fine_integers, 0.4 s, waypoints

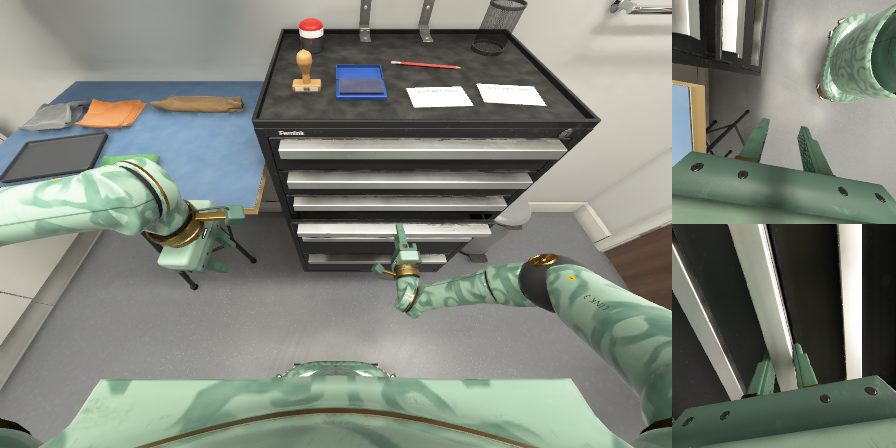R 541 -192 636, 100 1 0, 0 0 100, 24. L 375 222 817, 7 -8 -99, -100 6 -7, 41. Base. Head 0 58. Camera 192 0 1232, 53 0 -85, 0 -100 0
54060,-19228,63572,12047,12116,12202,2392,37507,22245,81681,21460,-22828,1627,4075,0,0,0,-10,10126

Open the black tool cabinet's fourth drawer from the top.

38788,-19386,63631,12128,12015,12171,0,37470,22242,81700,21464,-22832,1633,4075,7,-15,0,-10,10118
